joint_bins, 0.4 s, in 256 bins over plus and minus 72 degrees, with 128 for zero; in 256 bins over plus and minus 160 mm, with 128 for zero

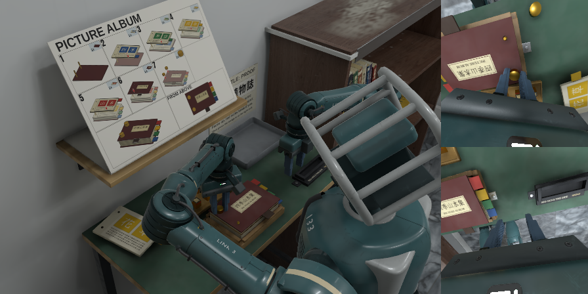R joints 111 73 -89 135 -71 100 -106, 297 -265 119, 0 0 -100, -17 -98 0, 46. L joints 109 6 -103 90 109 -80 44, 413 -48 73, 0 0 -100, 59 81 0, 21. Torso joints 255. Base. Camera -76 708 970, 43 -67 -61, -84 -54 0

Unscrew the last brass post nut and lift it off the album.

128 128 128 128 128 128 128 106 135 126 120 128 136 135 209 0 129 128 128 128
